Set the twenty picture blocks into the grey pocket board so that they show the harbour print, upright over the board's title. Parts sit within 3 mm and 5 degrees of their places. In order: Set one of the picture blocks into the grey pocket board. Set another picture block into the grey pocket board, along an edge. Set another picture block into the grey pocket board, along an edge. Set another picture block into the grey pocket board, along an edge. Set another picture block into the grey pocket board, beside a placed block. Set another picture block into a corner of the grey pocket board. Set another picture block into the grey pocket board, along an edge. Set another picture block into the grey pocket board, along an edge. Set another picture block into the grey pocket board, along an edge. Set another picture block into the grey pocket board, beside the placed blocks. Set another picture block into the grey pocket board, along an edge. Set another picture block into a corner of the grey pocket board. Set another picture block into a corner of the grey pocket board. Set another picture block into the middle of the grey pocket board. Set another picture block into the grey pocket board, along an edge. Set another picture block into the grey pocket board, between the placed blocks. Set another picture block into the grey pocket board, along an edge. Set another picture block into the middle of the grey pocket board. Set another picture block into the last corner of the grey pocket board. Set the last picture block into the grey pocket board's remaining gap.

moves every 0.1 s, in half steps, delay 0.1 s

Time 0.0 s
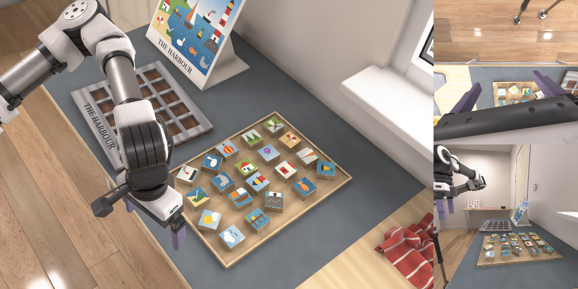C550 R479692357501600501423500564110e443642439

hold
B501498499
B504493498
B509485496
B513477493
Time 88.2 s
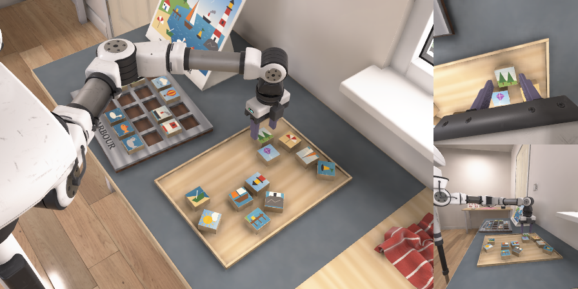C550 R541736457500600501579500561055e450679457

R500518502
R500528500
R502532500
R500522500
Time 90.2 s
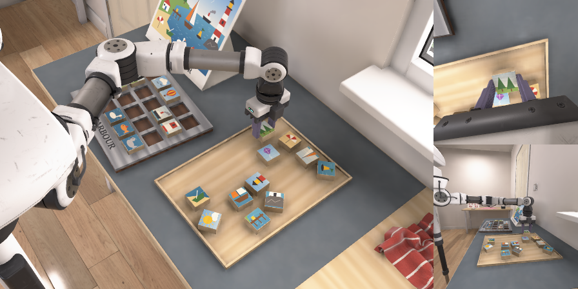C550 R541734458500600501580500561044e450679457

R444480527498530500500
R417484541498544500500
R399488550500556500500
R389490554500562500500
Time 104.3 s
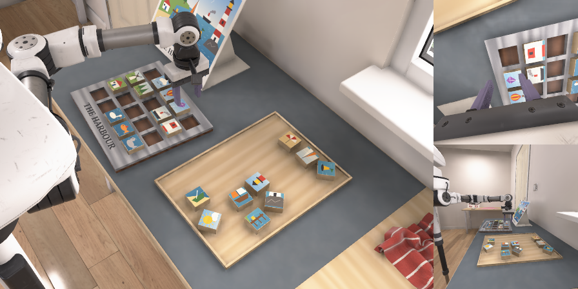C550 R491729480499600500416500445055e402676455

R615496456500492500500
R618498455500492500500
R618502455500492500500
R618504455500492500500
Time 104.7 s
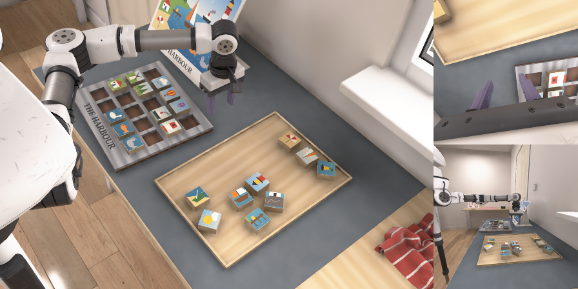C550 R514729471499600500420499440055e422675459

R618506455500492500500
R620510455502492498500e615510486
R618514455502494498500
R611516458500494500500
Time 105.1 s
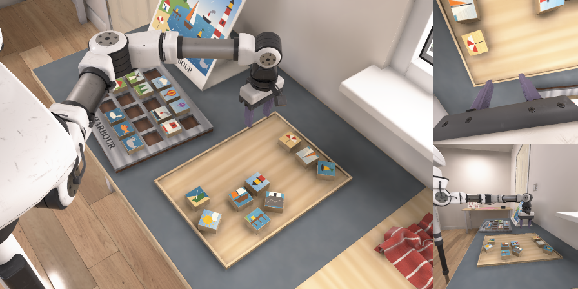C550 R539730462499600500423499436055e447675458

R598518464500494500500
R571524473502494498500
R544528483
R519520495
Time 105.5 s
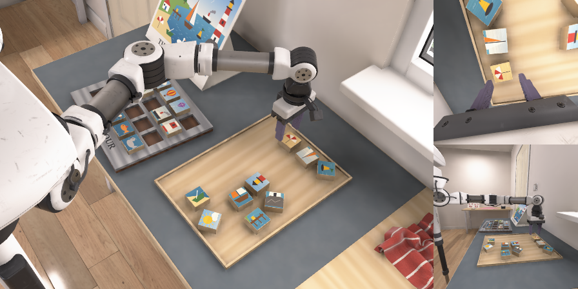C550 R557734454499600500426500433055e466676452

R508508499
hold
hold
R498508502
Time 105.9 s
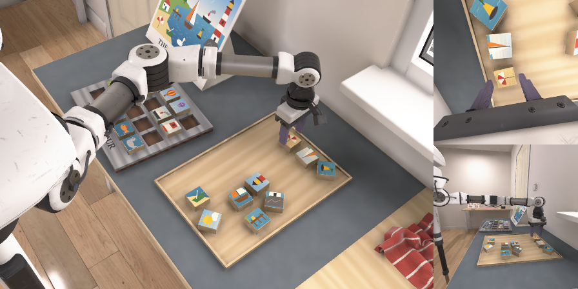C550 R559736454500600500426500433055e469678451

R498518502500498500500
R500528502
R500532500
R500522500
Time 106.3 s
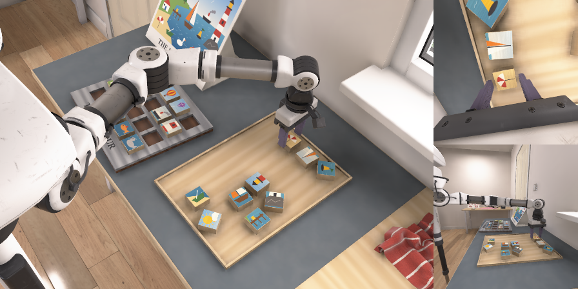C550 R559740454500600500427500432055e469679450

hold
hold
R500500500500500500479
hold
hold
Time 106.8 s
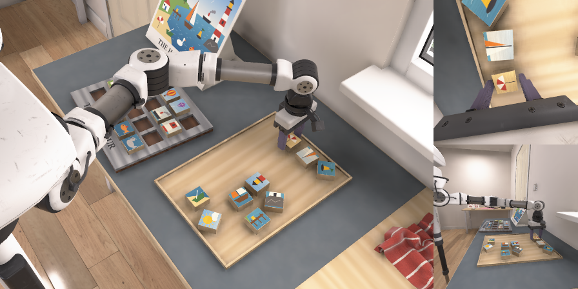C550 R559742454500600500427500432055e469681450

hold
hold
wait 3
R500486500
R500470500
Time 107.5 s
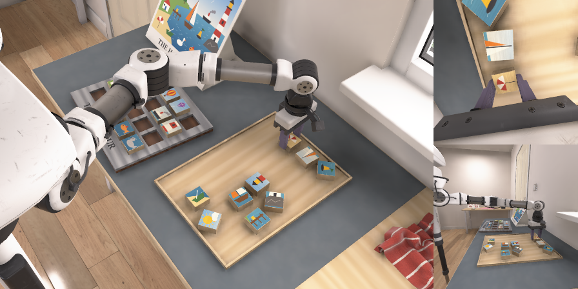C550 R559742454500600500427500432044e469681450

R500456500
R498452500
R486460504
R467472511500502500500
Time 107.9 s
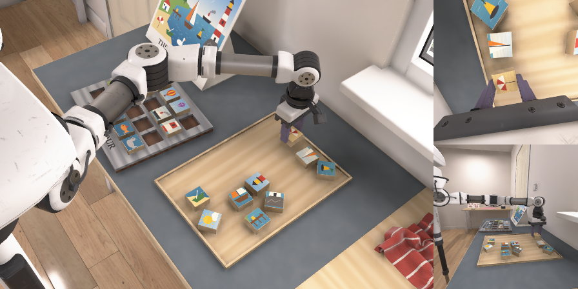C550 R559734454500600501427500432044e468677451

R437482522
R407488529498504500500
R386490536498504500500e390502531
R374490538498506502500e378506523
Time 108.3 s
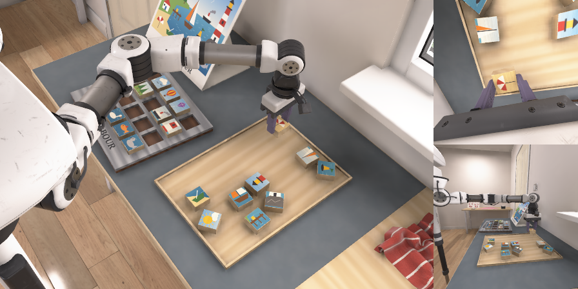C550 R547730458500600501425501433044e456674456

R371492540
R371490540500504500500
R368498539500506500500
R371496540
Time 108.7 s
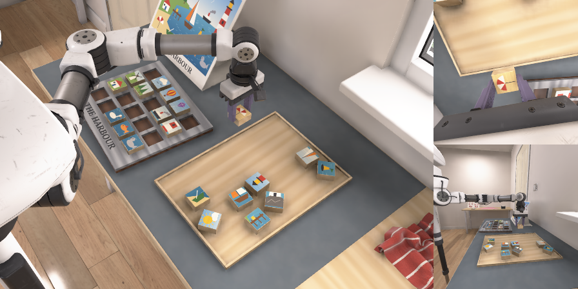C550 R521728466500600501423500436044e430675459

R371496540498504500500
R371498540500506500500
R371498540500506502500e391508466
R371500540500504502500e399504461
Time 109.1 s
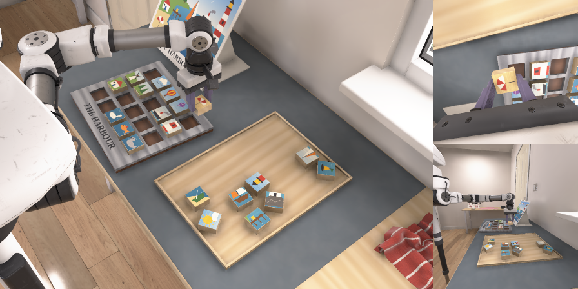C550 R493728475500600501421501439044e405675456

R373502540500504500500e402506455
R371504540500506500500
R371502540
R371506540500504502500
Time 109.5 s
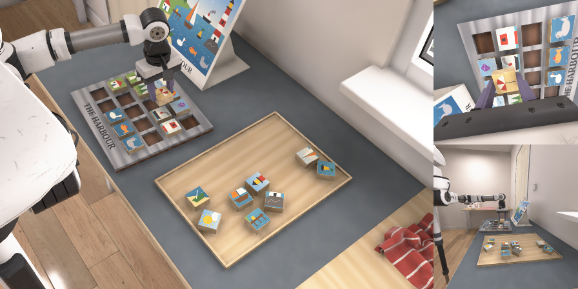C550 R467728483500600501419501442044e384676446

R371506540500504502500
R373508540500506502500
R381508539
R394510535500504500500e459510458
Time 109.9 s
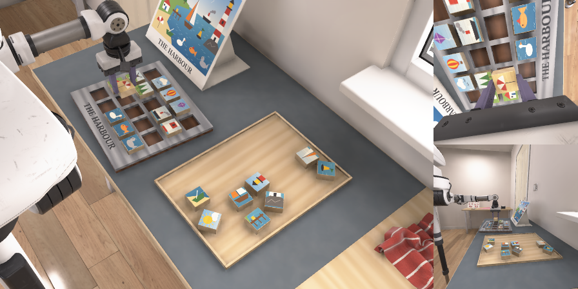C550 R440729492500600500417500445044e369676435

R421514525
R450520516500502500500
R479530507
R494536501
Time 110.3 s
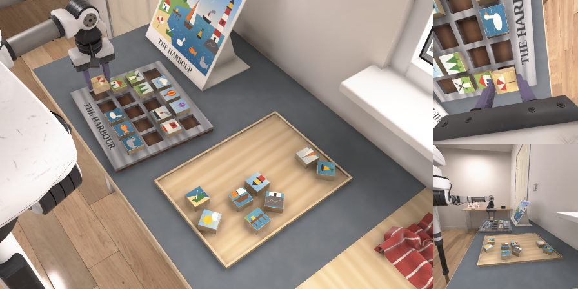C550 R422732497500600500415500447044e363678429

R500526498
hold
hold
hold
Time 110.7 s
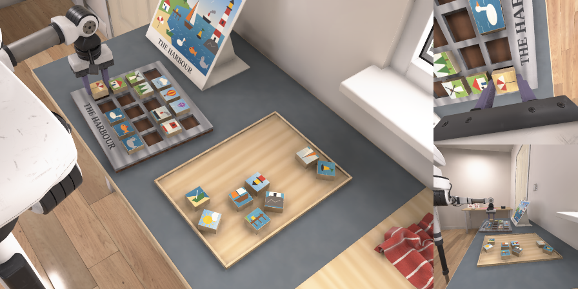C550 R421737497500600500415500447044e363680428

R502502502
R502504502
R502506502
R500508500
R500512500
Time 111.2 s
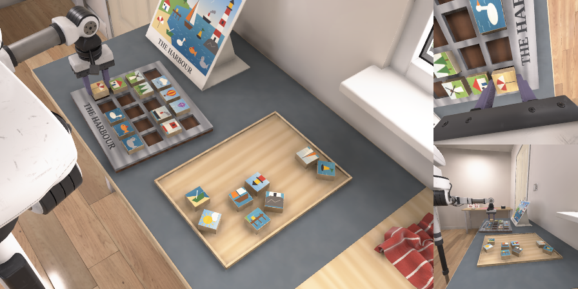C550 R422738497500600500415500447044e363680429

R500512500
R500512500
R500508500
hold
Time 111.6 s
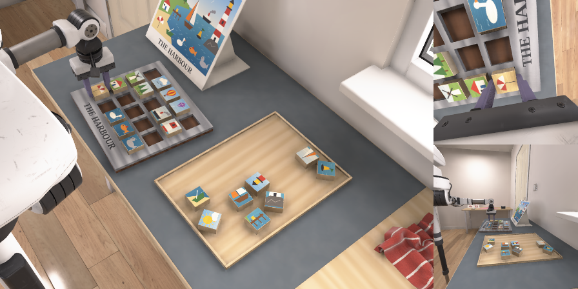C550 R422740497500600500415500447044e363682429

hold
R500500500500500500510
R500500500500500500504
hold
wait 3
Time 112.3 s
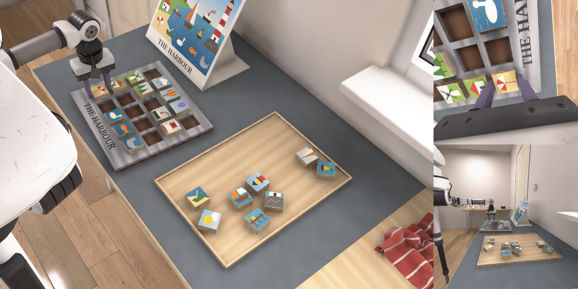C550 R422741497500600500415500447048e363682429

hold
R500488500
R500474500
R498460500
R500458500
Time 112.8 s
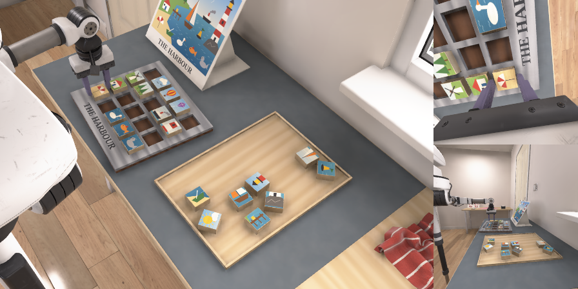C550 R422737497500600500415500447048e363680429

R511466492
R527476482500500500503
R555486463500498500500
R579490447500496500500
